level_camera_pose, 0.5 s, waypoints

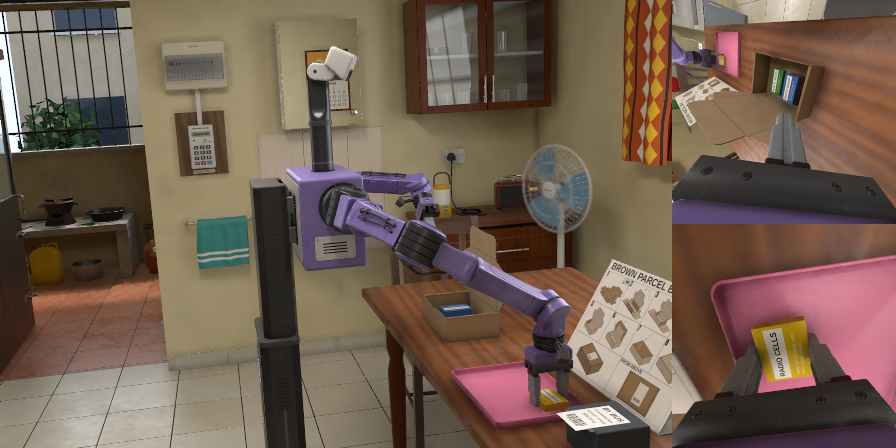R 447 702 1477, 0 100 0, -97 0 -23, 58. L 296 469 2259, 11 71 -69, -11 70 70, 0. Base. Camera 1476, -1 18 98, 100 6 0
R612676619500600500403500477058 L574617815511571431489570570000 B500500500

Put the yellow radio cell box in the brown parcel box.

R612666620500600500403500477056
